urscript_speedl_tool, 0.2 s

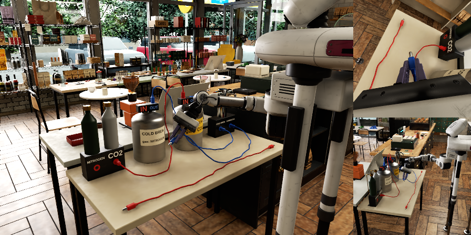R -17 432 1097, -57 73 -38, -82 -43 38, 16. Base. Camera 614, 0 29 96, 100 1 0

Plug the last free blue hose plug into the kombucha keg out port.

speedl(in_tool([-0.097, 0.054, -0.265, -0.08, -0.32, -0.91]), a=5)
rq_move(255)
set_base([0.000, 0.000, 0.00])
